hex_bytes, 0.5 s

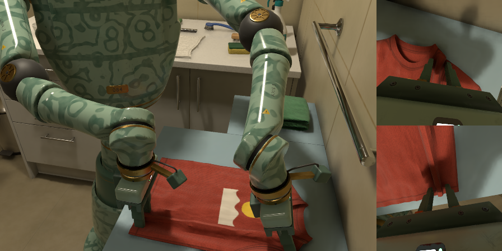R -92 524 450, 1 100 0, -21 0 -98, 30. L 195 522 391, 36 93 -8, -21 -1 -98, 30. Base. Camera 539, 0 56 83, 100 0 0

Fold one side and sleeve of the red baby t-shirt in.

7FA80580B7F480C816E8B8068007F57F67F280AE86800800800
